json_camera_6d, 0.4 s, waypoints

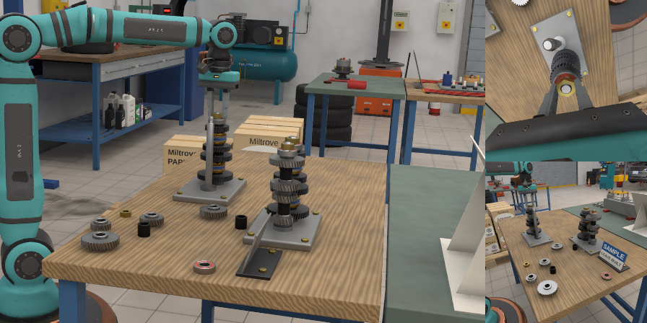R -72 -142 1928, -5 97 23, -94 -12 31, 31. Base. Camera 536, 5 -97 -23
{"arm": {"position": [-0.072, -0.142, 1.928], "rotation": [-0.329, 0.199, -0.923, -0.943, -0.116, 0.311], "gripper": 0.031}, "base": [0.000, 0.000, 0.000]}

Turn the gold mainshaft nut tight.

{"arm": {"position": [-0.072, -0.142, 1.928], "rotation": [-0.979, -0.001, -0.205, -0.200, -0.231, 0.952], "gripper": 0.019}, "base": [0.000, 0.000, 0.000]}
